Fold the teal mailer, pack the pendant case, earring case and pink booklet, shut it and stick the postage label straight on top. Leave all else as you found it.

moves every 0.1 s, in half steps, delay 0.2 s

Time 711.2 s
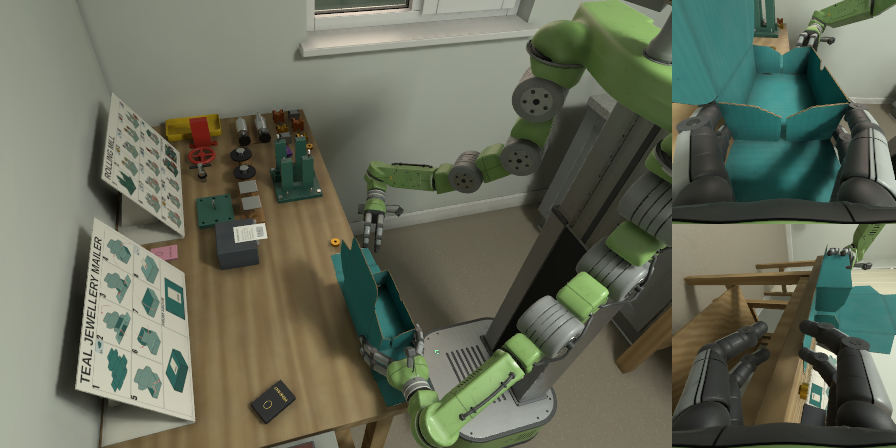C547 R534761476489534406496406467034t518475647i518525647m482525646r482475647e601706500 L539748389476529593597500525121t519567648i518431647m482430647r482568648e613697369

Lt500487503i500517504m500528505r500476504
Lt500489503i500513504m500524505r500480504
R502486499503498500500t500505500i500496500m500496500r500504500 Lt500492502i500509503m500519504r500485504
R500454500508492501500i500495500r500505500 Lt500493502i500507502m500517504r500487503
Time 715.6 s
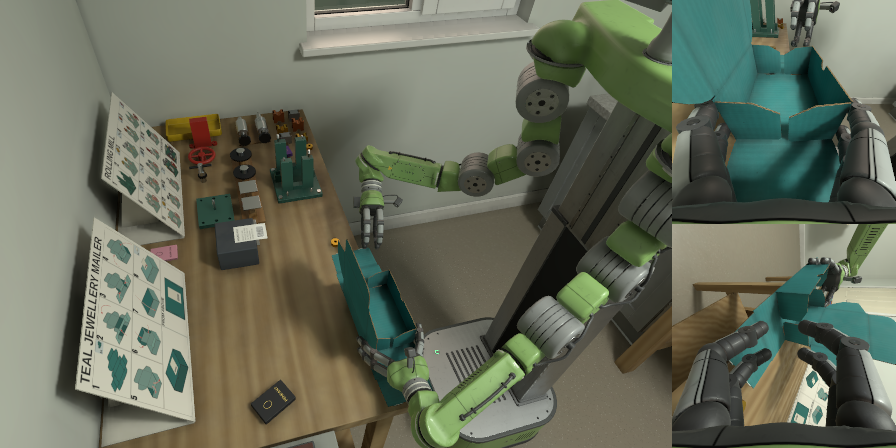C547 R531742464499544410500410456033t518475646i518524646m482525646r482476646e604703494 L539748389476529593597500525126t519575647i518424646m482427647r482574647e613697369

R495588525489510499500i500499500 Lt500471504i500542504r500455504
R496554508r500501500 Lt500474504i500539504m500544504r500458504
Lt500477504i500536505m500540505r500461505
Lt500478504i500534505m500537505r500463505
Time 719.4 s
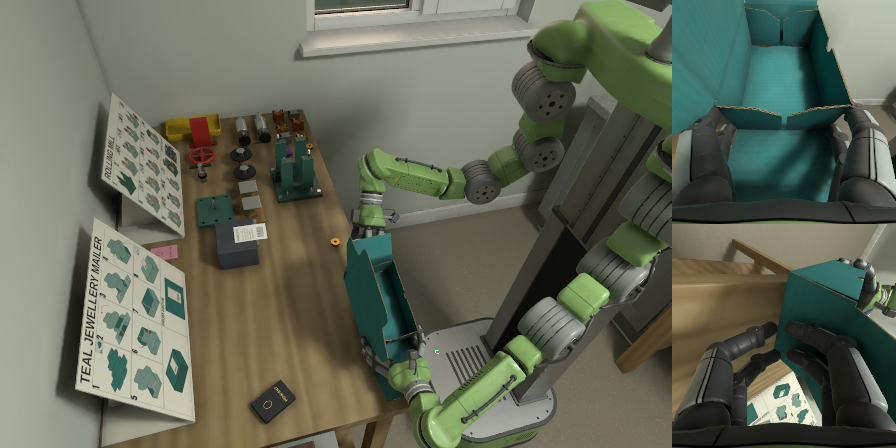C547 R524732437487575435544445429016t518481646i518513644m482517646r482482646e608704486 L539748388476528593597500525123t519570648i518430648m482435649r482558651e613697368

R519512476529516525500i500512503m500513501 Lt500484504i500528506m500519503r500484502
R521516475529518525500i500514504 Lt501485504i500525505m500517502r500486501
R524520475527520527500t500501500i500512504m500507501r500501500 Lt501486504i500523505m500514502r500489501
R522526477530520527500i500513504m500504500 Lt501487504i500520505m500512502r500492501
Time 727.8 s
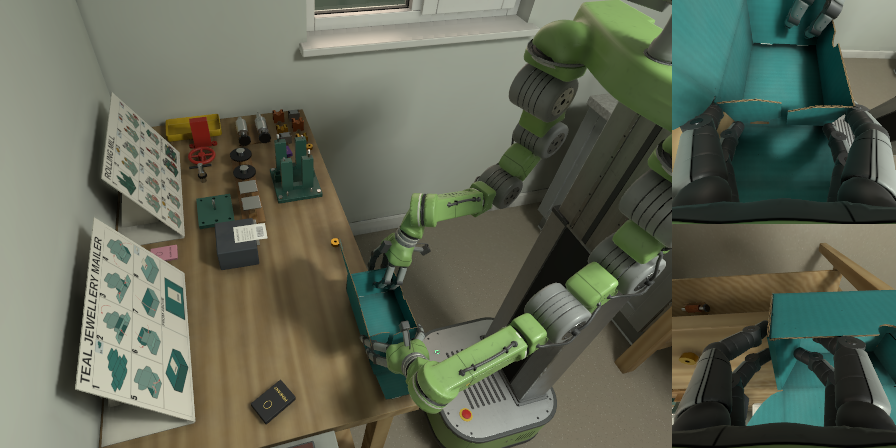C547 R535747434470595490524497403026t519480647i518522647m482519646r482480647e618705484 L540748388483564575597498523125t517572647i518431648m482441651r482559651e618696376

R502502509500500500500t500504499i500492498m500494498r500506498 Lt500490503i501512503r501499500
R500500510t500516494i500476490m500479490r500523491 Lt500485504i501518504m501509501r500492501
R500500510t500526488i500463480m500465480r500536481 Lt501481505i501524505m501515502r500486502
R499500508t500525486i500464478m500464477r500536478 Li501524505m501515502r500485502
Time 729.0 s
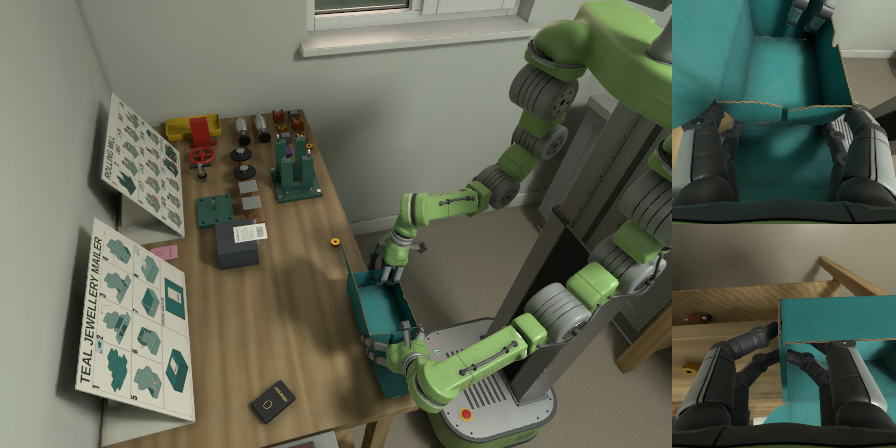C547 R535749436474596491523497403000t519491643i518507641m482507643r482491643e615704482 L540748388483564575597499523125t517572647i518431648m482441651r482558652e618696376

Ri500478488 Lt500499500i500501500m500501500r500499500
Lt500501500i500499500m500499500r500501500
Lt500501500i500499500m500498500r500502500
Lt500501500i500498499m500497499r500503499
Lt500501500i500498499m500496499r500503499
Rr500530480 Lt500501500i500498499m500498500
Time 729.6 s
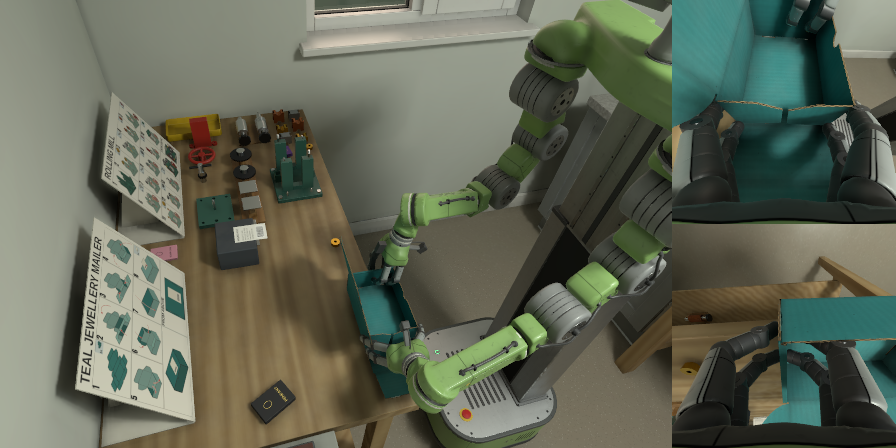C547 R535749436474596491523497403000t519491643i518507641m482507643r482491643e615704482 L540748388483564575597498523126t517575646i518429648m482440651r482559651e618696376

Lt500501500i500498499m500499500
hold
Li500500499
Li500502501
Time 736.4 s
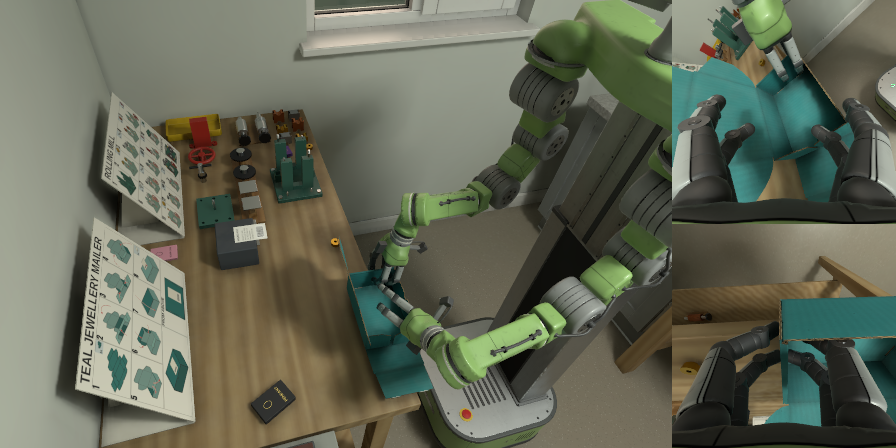C547 R535749437474596491524497403000t519491643i518507642m482507643r482491642e615704483 L541725397471554579574565482126t518574647i518427647m482457647r482542646e628698382

L483502530489516522500m500505500r500495500
L485502528488516523500m500505500r500495500
L485500528488516523500m500505500r500495500
L486502530489516522500m500505500r500495500
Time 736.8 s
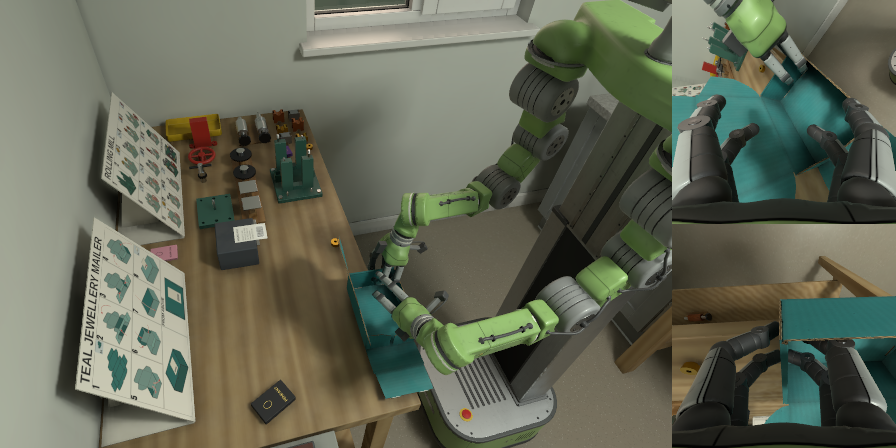C547 R535749437474596491524497403000t519491643i518507642m482507643r482491642e615704483 L538726402472555578561573470126t518574647i518427647m482462647r482537646e626699383

L483500530489516522500m500505500r500495500
L480500532491514520500m500505500r500495500
L477502535491512520500m500505500r500495500
L474500537493510519500m500505500r500495500
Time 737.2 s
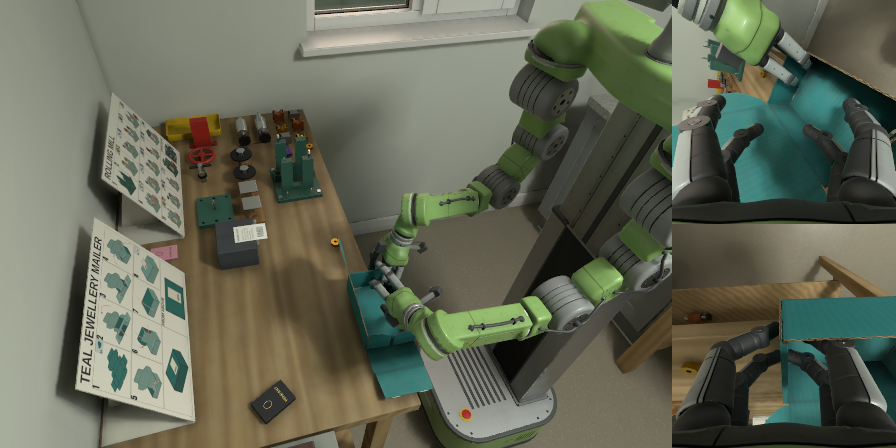C547 R535749437474596491524497403000t519491643i518507642m482507643r482491642e615704483 L534726408472557577545579458126t518574647i518427647m482468647r482531647e624700384

L473500540493508519500m500505500r500495500
L472500541493508519500m500505500r500495500
L471500540493508519500m500505500r500495500
L471500540493508519500m500505500r500495500
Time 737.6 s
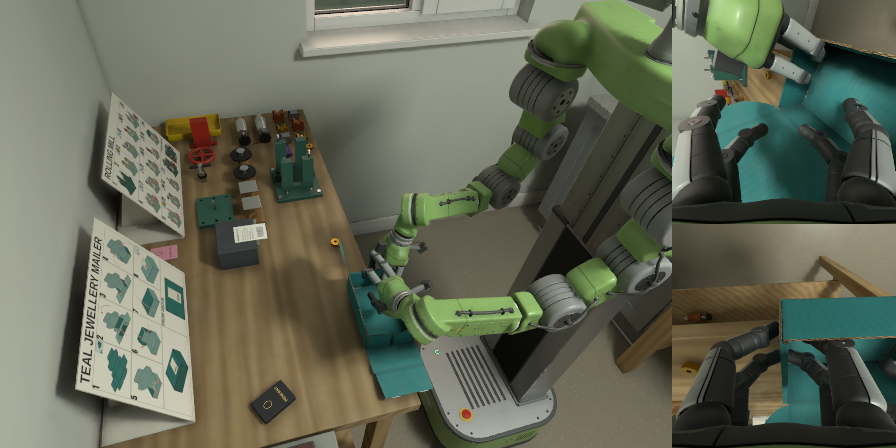C547 R535749436474596491524497403000t519491643i518507642m482507643r482491642e615704483 L528727416470558576530581450126t518574646i518427647m482474647r482525646e622701385

L472500541493508519500m500505500r500495500
L475504539494508515500m500505500r500495500
L486510533m500505500r500495500
L495512528m500505500r500495500
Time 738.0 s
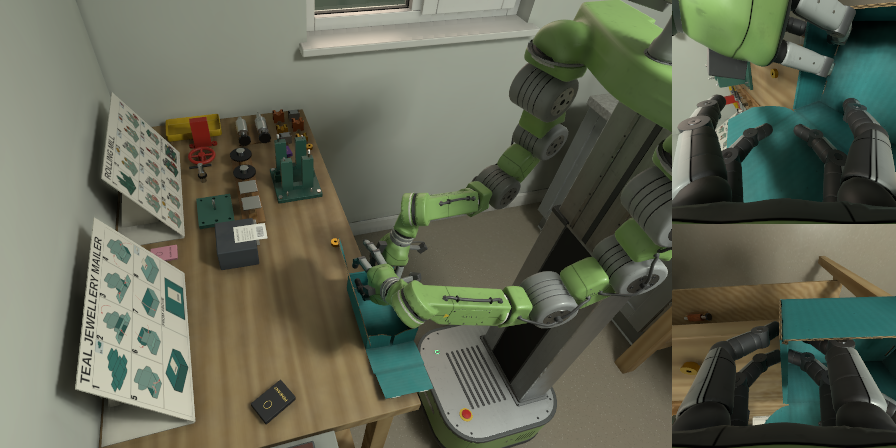C547 R535749437474596491524497403000t519491643i518507642m482507643r482491642e615704483 L521727426467557575514582444126t518574646i518427647m482480647r482519646e617701388

L499514527m500505500r500495500
L498512525m500505500r500495500
L497512528m500505500r500495500
L499510524m500505500r500495500
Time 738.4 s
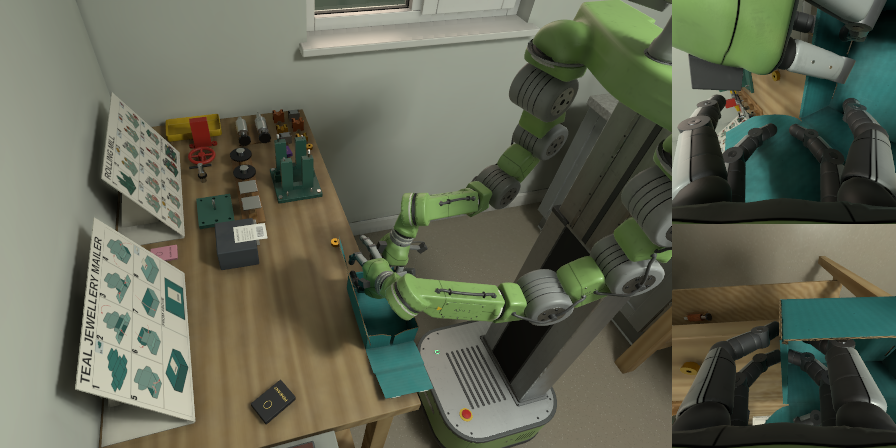C547 R535749437474596491524497403000t519491643i518508643m482507643r482491642e615704483 L520730431467557575514582444126t518574646i518427647m482486647r482513647e617702390

L500506513m500505500r500495500
Lm500505500r500495500
Lm500505500r500495500
Lt500489501i500507502m500506497r500494497
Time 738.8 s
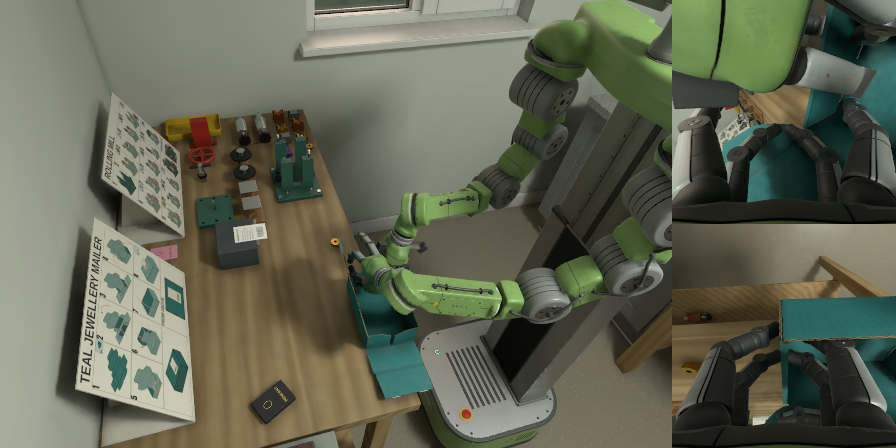C547 R535749437474596491524497403000t519491643i518508643m482507643r482491642e615704483 L519732435467557575514582444126t518574646i518427647m482491647r482508647e617702391

Ri501482492m501472483r501532476 Lt500471502i500528506m500521488r500479488
Lt500488500i500503500m500503500r500498500
Lt500492499i500498498
Lt500495498i500491496
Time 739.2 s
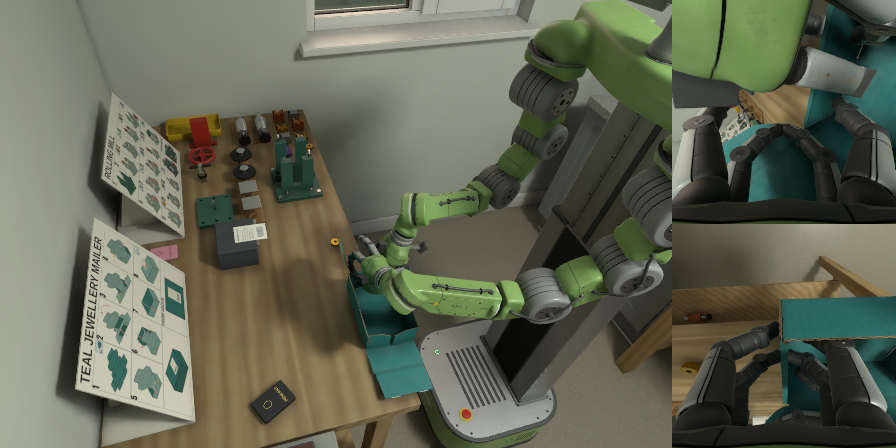C547 R535749437474596491524497403000t519491643i518508643m482507643r482491642e615704483 L519732434467557575514582444098t518555649i518441651m482494646r482505646e617702391

Lt500491499i500498497
Lt500492500i500501499m500503499
Lt500494500i500503499
Lt500495500i500504500
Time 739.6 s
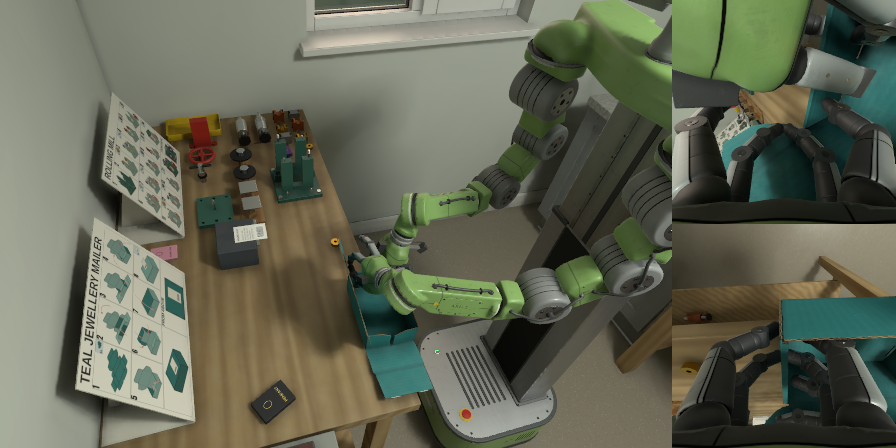C547 R535749437474596491524497403000t519491643i518508643m482507643r482491642e615704483 L519732434467557575514582444096t518547647i518435647m482493648r482507648e617702391

Lt500495500i500504500
Lt500495500i500505500
Lt500495500i500505500
Lt500499500i500505500
Lt500501500i500505500
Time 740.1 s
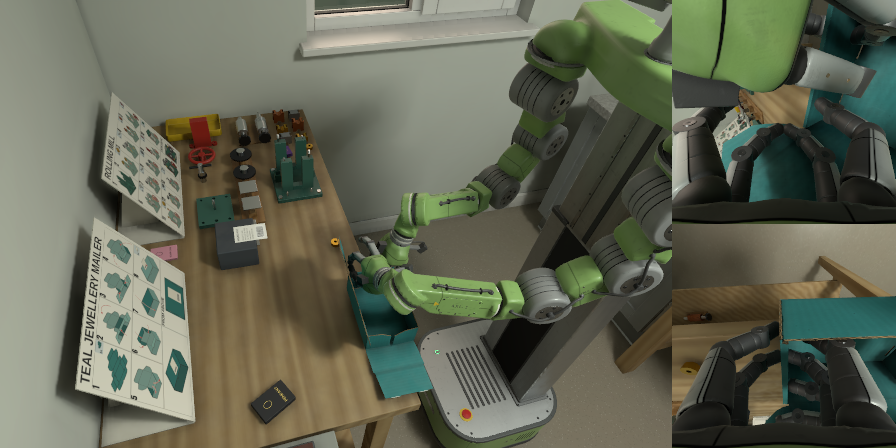C547 R535749437474596491524497403000t519491643i518508643m482507643r482491642e615704483 L519732434467557575514582444084t518541647i518441647m482493648r482507648e617702391

Li500505500
Li500505500
Li500505500
Li500505500
Li500505500
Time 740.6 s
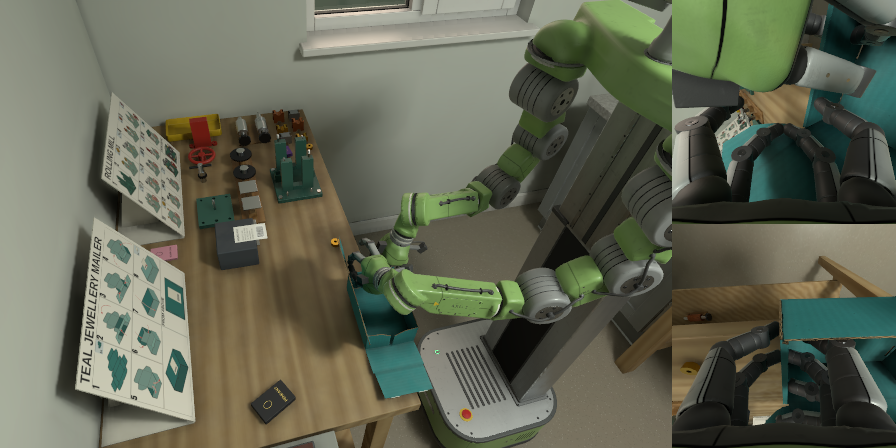C547 R535749437474596491524497403000t519491643i518508643m482507643r482491642e615704483 L519732434467557575514582444077t518541647i518448647m482493648r482507648e617702391

Li500505500
Li500505500
Li500505500
Li500505500
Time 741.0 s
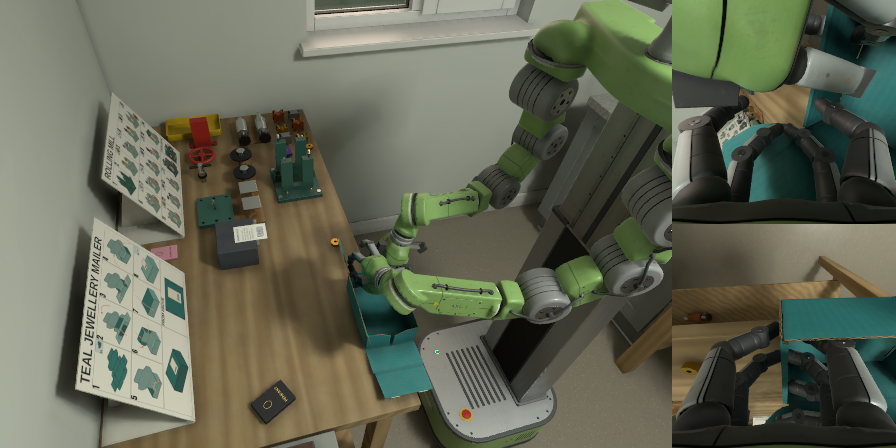C547 R535749437474596491524497403000t519491643i518508643m482507643r482491642e615704483 L519732434467557575514582444070t518541647i518455647m482493648r482507648e617702391

Li500505500
Li500505500
Li500505500
Li500505500
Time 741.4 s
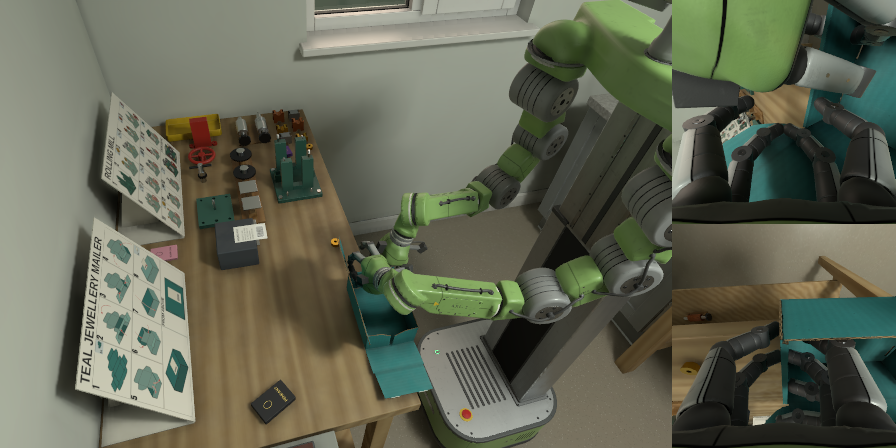C547 R535749437474596491524497403000t519491643i518508643m482507643r482491642e615704483 L519732434467557575514582444065t518541647i518460647m482493648r482507648e617702391

Li500505500
Li500505500
Li500505500
Li500505500
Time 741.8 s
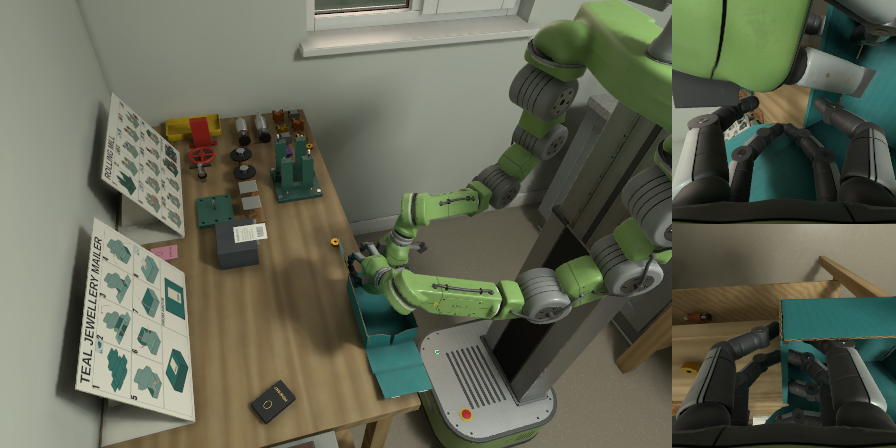C547 R535749437474596491524497403000t519491643i518508643m482507643r482491642e615704483 L519732434467557575514582444060t518541647i518465647m482493648r482507648e617702391

Rt499520487i501482493m501472483r501532476 Li500505500
Li500505500
Li500505500
Li500505500
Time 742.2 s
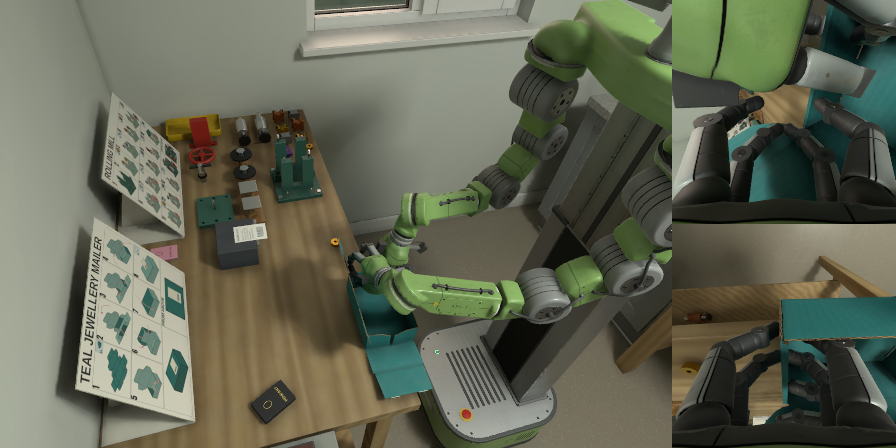C547 R535749437474596491524497403000t518491643i518508643m482507643r482492642e615704483 L519732434467557575514582444054t518541647i518471647m482493648r482507648e617702391

Li500505500
Li500505500
Li500505500
Li500505500
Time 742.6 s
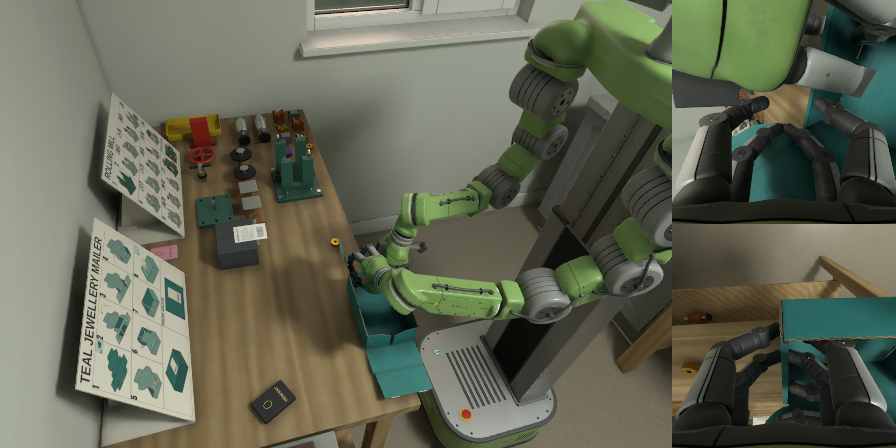C547 R535749437474596491524497403000t518491643i518508643m482507643r482492642e615704483 L519732434467557575514582444048t518541647i518477647m482493648r482507648e617702391

Li500505500
Li500505500
Li500505500
Li500505500
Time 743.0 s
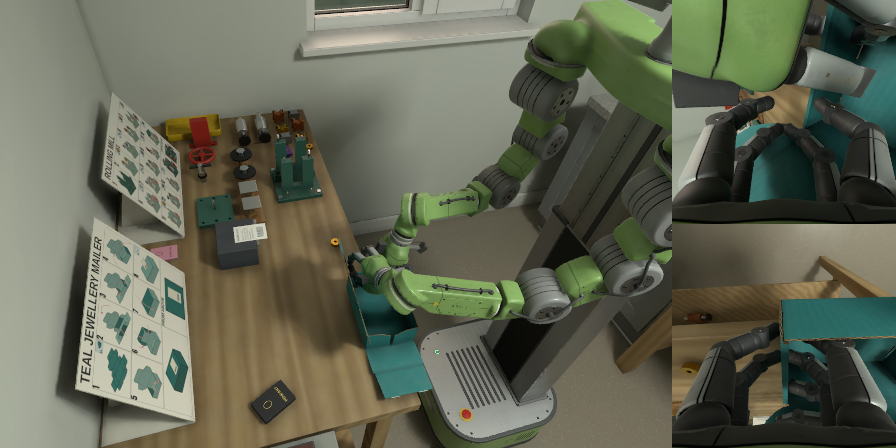C547 R535749437474596491524497403000t518491643i518508643m482507643r482492642e615704483 L519732434467557575514582444043t518541647i518482647m482493648r482507648e617702391

Li500505500
Li500505500
L503496495i500505500
L504492486i500505500
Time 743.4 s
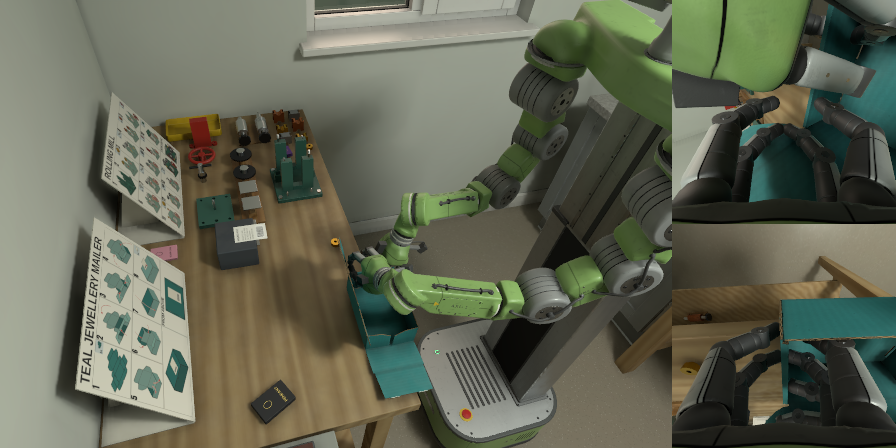C547 R535749437474596491524497403000t518491643i518508643m482507643r482492642e615704483 L519732434467557575514582444037t518541647i518488647m482493648r482507648e617702391

L506482485i500505500
L504474489t500493499i500508496m500511495r500489495
L500472497t500480496i500523486m500527484r500473484
L499478506t500498500i500501500m500502499r500498499
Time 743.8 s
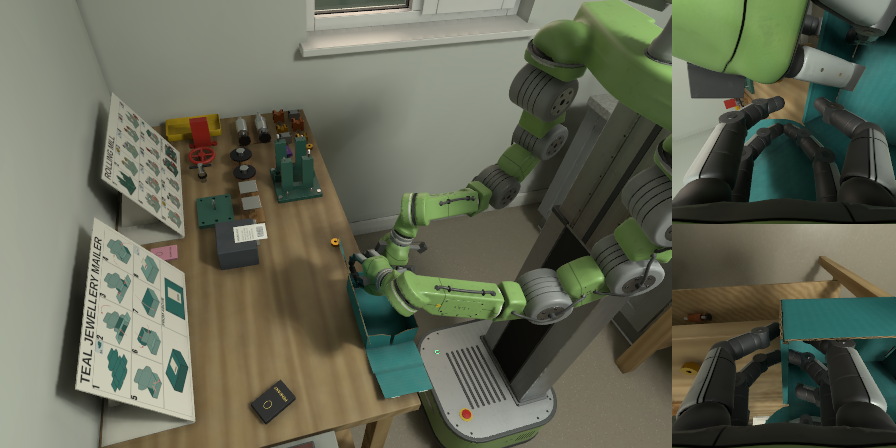C547 R535749437474596491524497403000t518491643i518508643m482507643r482492642e615704483 L520729432467557575514582444031t518541647i518493647m482493648r482507648e617702390

Lt500499501i500495504
Lt500498502
L501498502t500496500m500501499r500499499
Lt500495500m500502499r500498499
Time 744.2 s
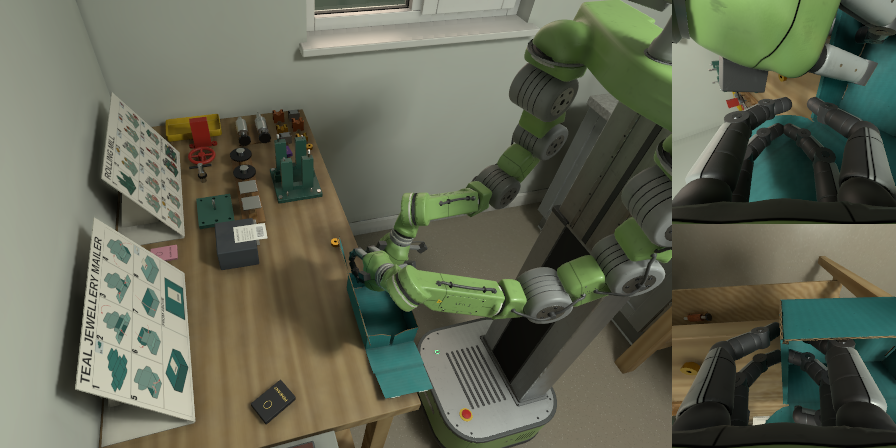C547 R535749437474596491524497403000t518492643i518508643m482507643r482492642e615704483 L520726433467557575514582444018t518532647i518497646m482493647r482507647e617701390

Lt500495500
hold
Lt500495500
Lt500495500m500503499r500497499
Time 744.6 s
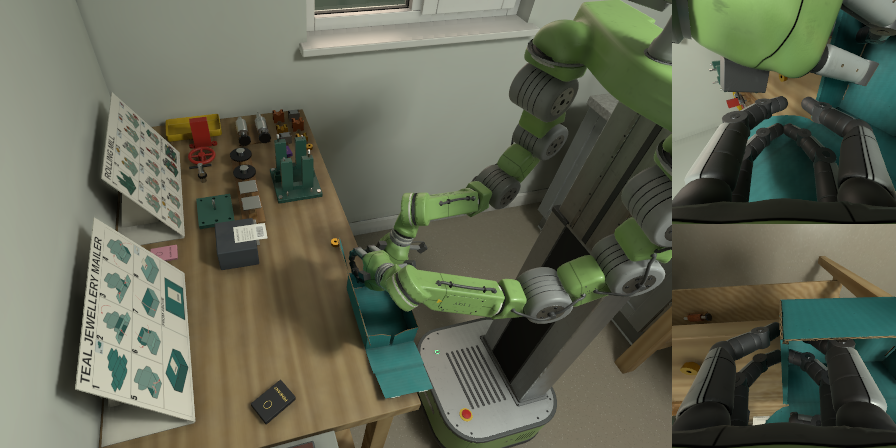C547 R535749437474596491524497403000t518492643i518508643m482507643r482492642e615704483 L520726433467557575514582444013t518525647i518496646m482493647r482507647e617701390

Lt500495500
Lt500495500
Lt500495500
Lt500495500
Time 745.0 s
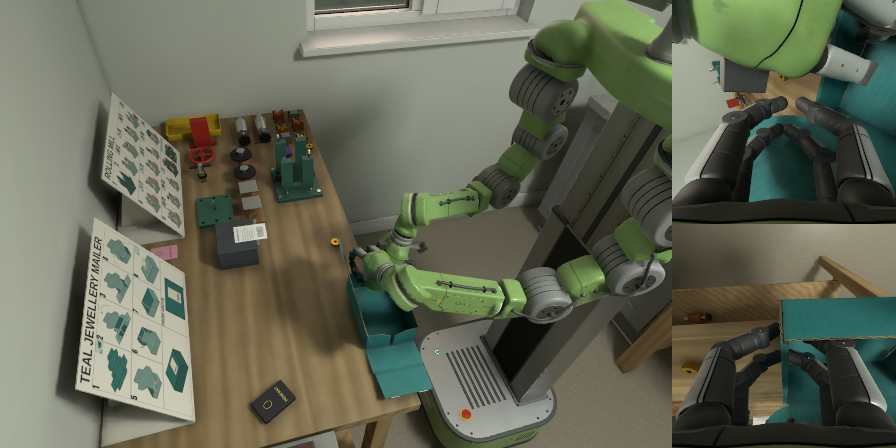C547 R535749437474596491524497403000t518492643i518508643m482507643r482492642e615704483 L520726433467557575514582444007t518519647i518496646m482493647r482507647e617701390

Lt500495500
Lt500495500
Lt500495500
Lt500495500
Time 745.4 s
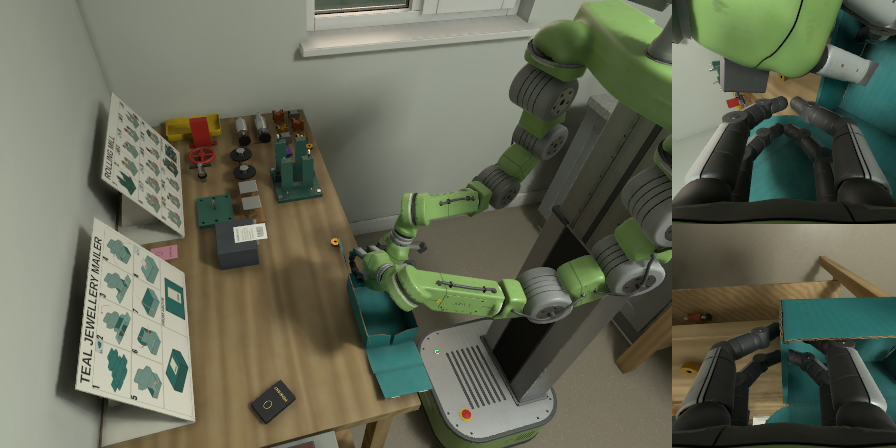C547 R535749437474596491524497403000t518492643i518508643m482507643r482492642e615704483 L520726433467557575514582444000t518512647i518496646m482493647r482507647e617701390

Lt500495500
L500502500t500494500
L501516502t500489495i500516492m500517492r500483492
L501530504t500496498i500507497m500508497r500492497
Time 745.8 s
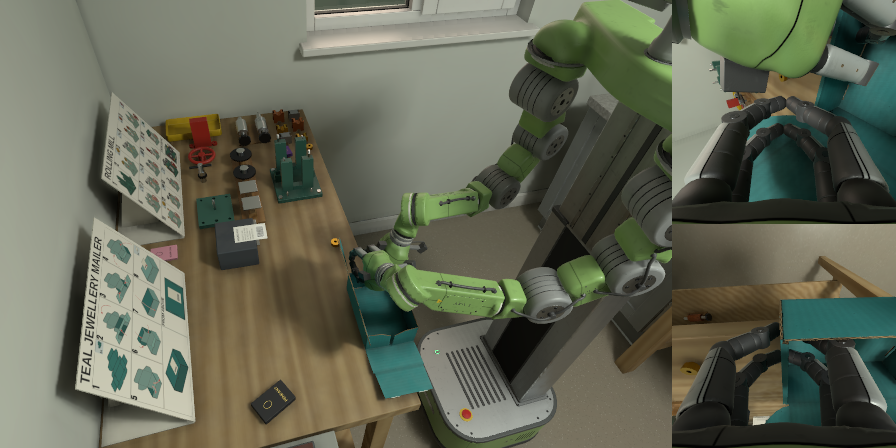C547 R535749437474596491524497403000t518491643i518508643m482507643r482492642e615704483 L520726433467557575514582444000t518508647i518495647m482493647r482507647e617701390

L499536506t500497498
L498536507
L499532506498502501500m500507497r500493497
L501530504m500506497r500494497
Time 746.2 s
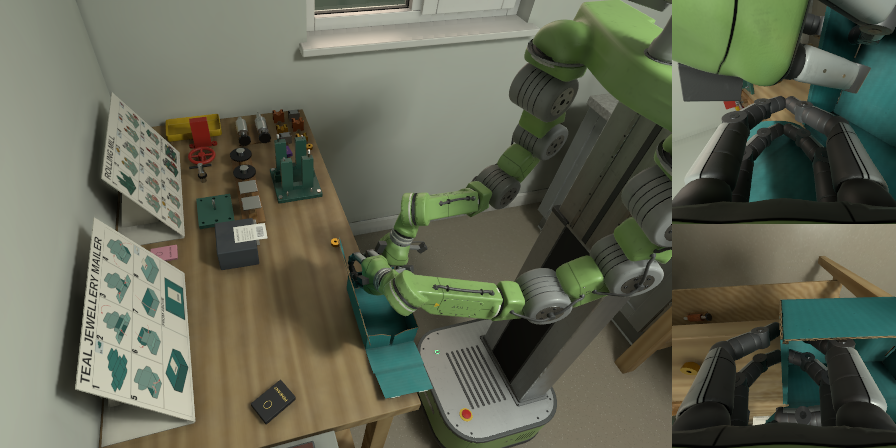C547 R535749437474596491524497403000t518491643i518508643m482507643r482492642e615704483 L519732433467557575514582444000t518507647i518495647m482494647r482506647e617702390

L501524502t500497498i500505498
L504526502t500492496i500514493m500515493r500486493
L505528503t500483490i500530481m500530481r500472482
Rt501519488i499480491 L505530503t500476484i500542468m500542468r500461470
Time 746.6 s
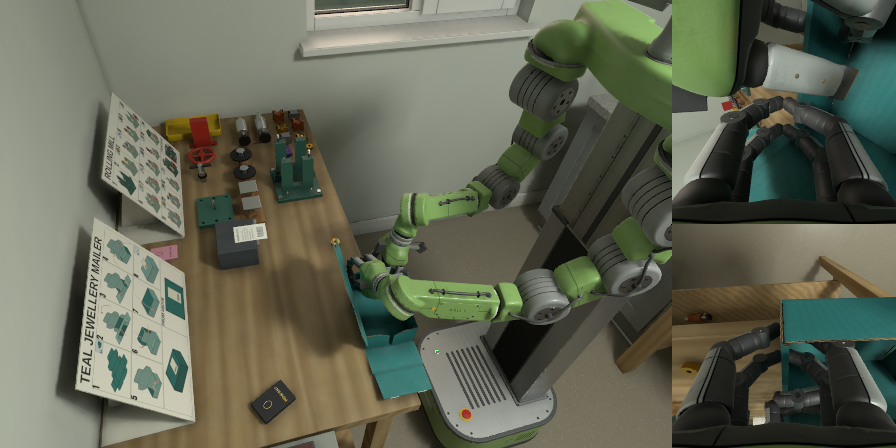C547 R535749437474596491524497403000t518492642i518508643m482508643r482492642e615704482 L519736434467557575512582444000t518504645i518493647m482493647r482505646e616702390

L505530503i500543468
Lr500464472
hold
Lr500466474
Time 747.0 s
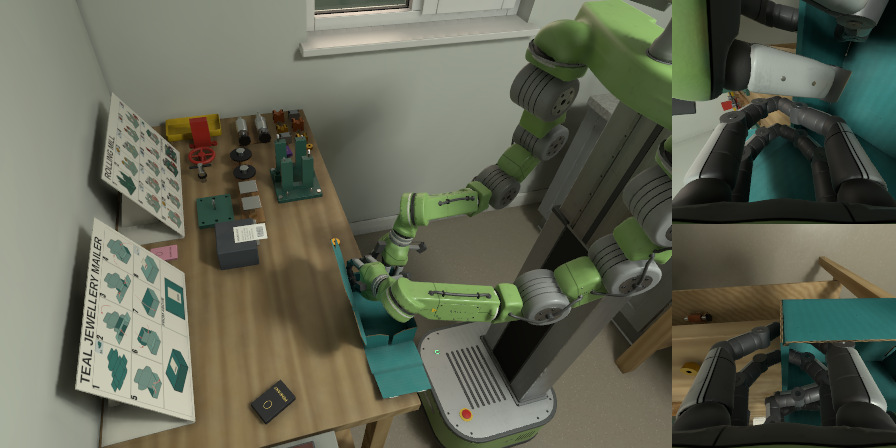C547 R535749437474596491524497403000t519492642i518508643m482508643r482492642e615704482 L519738434467557575512582444000t518499642i518492647m482492647r482500644e616703390

Ri499480491m499471481 Lm500544467
Rt500516490i499484493m499475485r499529479
Rt500512493i499489496m499480489r499525484
Rt500510495i499492498m499484492r499521487 Lt500481488
R504504499t500507496i500494498m499487494r499518489
Rt500506497i500495499m499489495r499516491
